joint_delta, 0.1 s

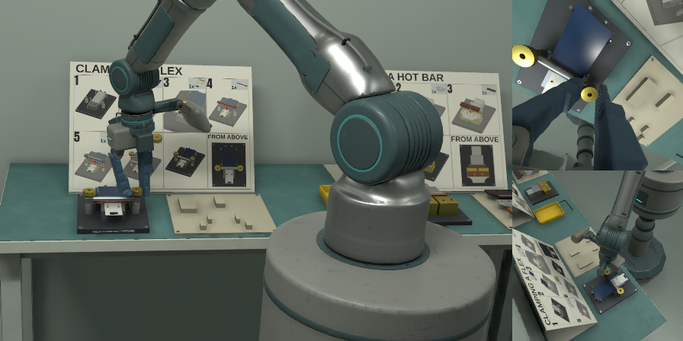R joints -29 54 84 -7 43 -161, 592 285 63, 2 -9 -100, 26 -96 9, 24. Torso joints 286. Camera -1053 498 727, 90 -25 -34, -24 -97 7

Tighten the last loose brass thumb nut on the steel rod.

R502504491520526763491
